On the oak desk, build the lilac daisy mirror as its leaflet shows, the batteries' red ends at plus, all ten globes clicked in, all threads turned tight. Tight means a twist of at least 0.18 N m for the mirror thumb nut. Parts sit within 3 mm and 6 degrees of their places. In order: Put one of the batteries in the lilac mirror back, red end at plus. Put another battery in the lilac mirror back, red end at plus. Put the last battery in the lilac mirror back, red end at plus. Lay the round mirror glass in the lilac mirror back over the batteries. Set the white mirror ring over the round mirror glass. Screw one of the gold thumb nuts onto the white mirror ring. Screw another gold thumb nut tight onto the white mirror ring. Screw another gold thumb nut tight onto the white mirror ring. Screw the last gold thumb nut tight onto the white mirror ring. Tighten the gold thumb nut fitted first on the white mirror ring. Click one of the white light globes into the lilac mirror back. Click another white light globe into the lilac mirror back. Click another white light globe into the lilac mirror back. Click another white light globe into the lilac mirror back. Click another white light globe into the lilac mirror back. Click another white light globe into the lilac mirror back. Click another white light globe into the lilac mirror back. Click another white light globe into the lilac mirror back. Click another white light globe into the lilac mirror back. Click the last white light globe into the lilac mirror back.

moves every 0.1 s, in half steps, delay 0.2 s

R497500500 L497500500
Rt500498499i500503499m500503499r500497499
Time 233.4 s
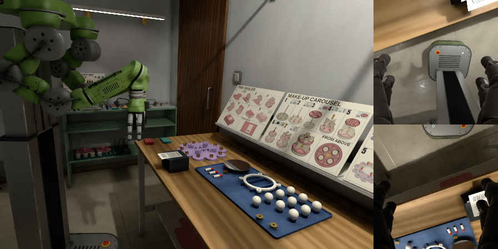C515 R449572489500600500494500600126t518426647i518574647m482574647r482426647e381537465 L441582556500600500506500400126t518574647i518426647m482426647r482574647e367540563

Rt500490495i500510495m500510495r500490495
Rt500481488i500520489m500520489r500480489 L500498500
Rt500477483i500524484m500524484r500476484
R500498500t500482485i500519486m500519486r500481486
Rt500491491i500511491m500511491r500489491
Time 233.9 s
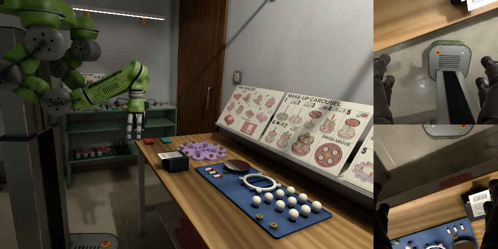C515 R449572489500600500494500600126t518412639i518587640m482587640r482413640e381537465 L441582556500600500506500400126t518574647i518426647m482426647r482574647e367540563

Rt500497497
hold
Rt500501500i500499500m500499500r500501500
R508504504t500507505i500493504m500493504r500507504 L510496500
R524510509500496500500t500512510i500487508m500487508r500513508 L526492501e530506497
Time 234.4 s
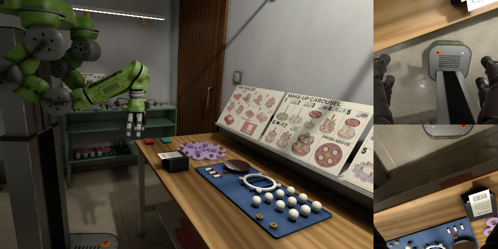C515 R449572489500600500494500600126t518399627i518601629m482601629r482399629e381537465 L441582556500600500506500400126t518574647i518426647m482426647r482574647e367540563

R543518510500476500500t500513511i500487508m500487508r500513508e520504507 L550488513500494500500e555504496
R556524508500450500500t500511508i500488508m500488508r500512508e545510513 L571484531500488500500e538500497
R550520500502424499500t500511508i500488508m500488508r500512508 L577482559500482500500e575484503
R530514490502408499500t500510507i500489507m500489507r500511507 L566486581500478500500e571490511
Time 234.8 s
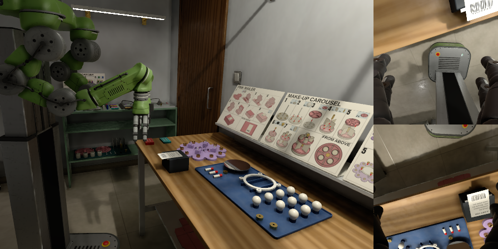C515 R455574491500600500483500598126t518412638i518588638m482588638r482412638e386537467 L448580558500600500509500400126t518574647i518426647m482426647r482574647e373541562

R510506483500400497500t500509506i500489506m500489506r500511506e500498497 L552488596500474500500
R497502480500398497500t500509503i500489503m500489503r500511503e496508495 L536490603500472497500e531496511
R495500476499398498500t500509502i500489502m500489502r500511502e496506495 L521492607502468499500e538490527
R498500477499398498500i500489500m500489500r500511500e499502496 L513492610502466499500
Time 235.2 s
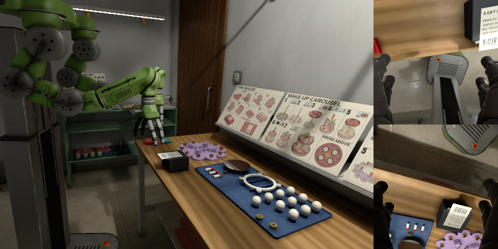C515 R461577489500600500426499567126t518424646i518575646m482575646r482425646e391537468 L461578575499600499525500403126t518574647i518426647m482426647r482574647e387538564

R503504480500396500500t500504500i500488500m500488500r500512500e503504498 L504496612502466499500
R508508481500396500500t500505500i500489500m500489500r500511500 L492496612502464499500
R511506482500398500500t500509500i500488500m500488500r500512500 L478494610502464499500
R511508482499398498500t500510500i500488500m500488500r500512500 L464494605502464499500
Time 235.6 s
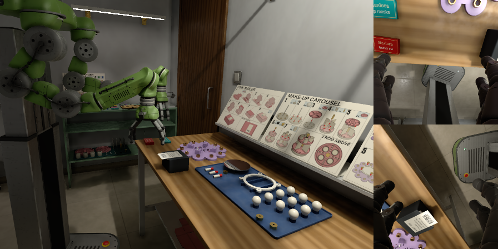C515 R461578485500600501400500500111t518433647i518560647m482560647r482440647e390539467 L464577597500600499547499412126t518574647i518426647m482426647r482574647e395536571

R512506483499398498500t500509499i500488500m500488500r500512500 L450496600503464500500
R512508483500398500500t500509499i500488500m500488500r500512500 L441496595503464500500
R515508484502398499500t500509500i500488500m500488500r500512500 L435496589503464500500
R518510484502398499500t500509500i500488500m500488500r500512500 L430498586503466500500
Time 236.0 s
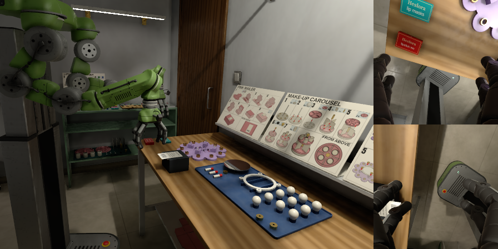C515 R464580481499600500425499433085t518445647i518546647m482546647r482454647e391536466 L456576619500600499568499427126t518574647i518426647m482426647r482574647e395536578

R519510486499402498500t500510500i500488500m500488500r500512500 L423498581503466500500
R518510487499408498500t500510500i500488500m500488500r500512500 L418496574503468500500
R512506489502434499500t500510500i500488500m500488500r500512500 L413496571501468502500
R505502494502468499500t500512500i500489500m500489500r500511500 L409498566501470502500
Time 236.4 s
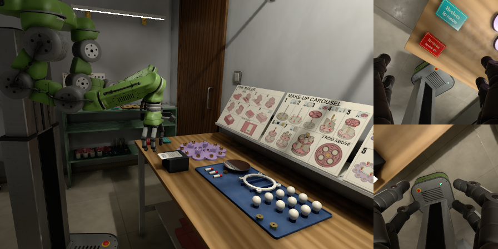C515 R468582478499600500487500401059t518457647i518532647m482532647r482468647e393535466 L442576637500600500584500446126t518574647i518426647m482426647r482574647e391536583

Rt500512500i500495500m500495500r500505500 L409498562501472502500
Rt500512500i500496500m500496500r500504500 L409498556501474502500
Rt500512500 L422498546501478502500
Rt500504499i500490498m500490498r500510498 L441498532501482502500
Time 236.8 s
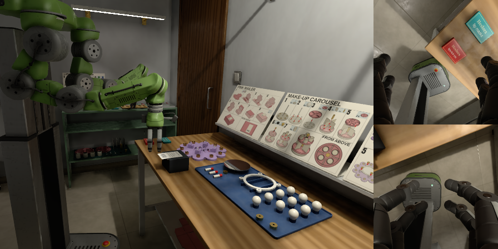C515 R470583478500600500509500400034t518471647i518521647m482521647r482479647e395534466 L423575651500600500593500464126t518574647i518426647m482426647r482574647e386535587

Rt500514495i500476490m500476490r500524490 L468498517
Rt500501500i500499500m500499500r500501500 L486498505500496500500
R498500497t500510498i500492497m500492497r500508497
Rt500496503i500513505m500512504r500488504
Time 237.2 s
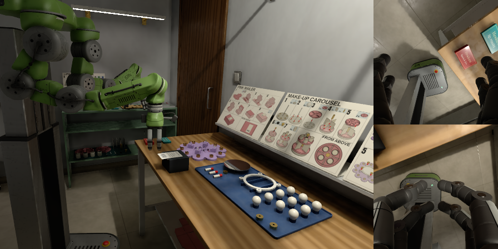C515 R470583478500600500509500400005t518484644i518506642m482506642r482494642e395534466 L413575657500600500597500474126t518574647i518426647m482426647r482574647e383535589

Ri500510503
Rt500495502m500510503
hold
R496498498 L498498497
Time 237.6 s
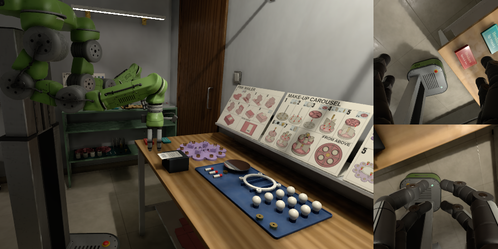C515 R469583477500600500509500400017t518482647i518516646m482516646r482484646e395534466 L413575657500600500597500475126t518574647i518426647m482426647r482574647e383535590

hold
R498498497 L496496498
hold
L498498497
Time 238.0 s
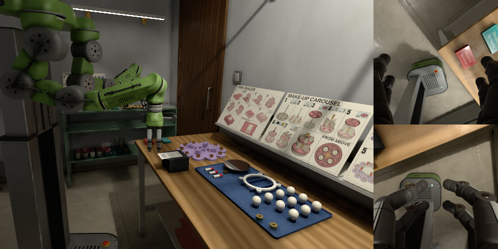C515 R469583477500600500509500400021t518482647i518518647m482518647r482482646e394534466 L413575657500600500597500475126t518574647i518426647m482426647r482574647e383535589

B501500501
B506499505
B516498514
B527498523
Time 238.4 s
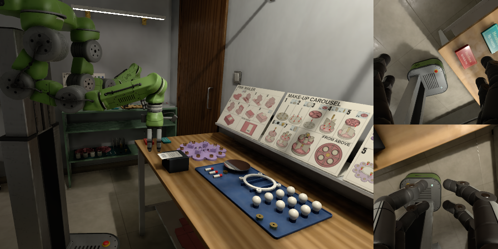C515 R469583478500600500509500400021t518482647i518518647m482518647r482482647e395534466 L413575657500600500597500475126t518574647i518426647m482426647r482574647e383535589

B537497532
L510502500501500502500 B545496539
B551496545
B556496549
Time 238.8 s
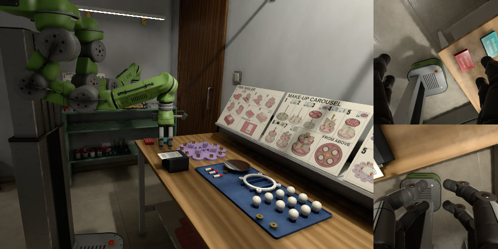C515 R483582486500600500516500401021t518482647i518518647m482518647r482482647e407534469 L413575660500600500598500482126t518574647i518426647m482426647r482574647e388535591

B558496550
B557496550
B553497547
B549497543
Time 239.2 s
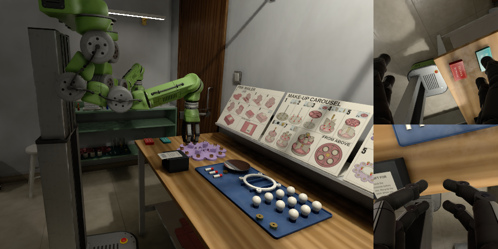C515 R509583504500600500530500405021t518482647i518518647m482518647r482482647e435534476 L416575667500600500600500496126t518574647i518426647m482426647r482574647e400535595

B542497537
B533497529
B523498520
B513499511
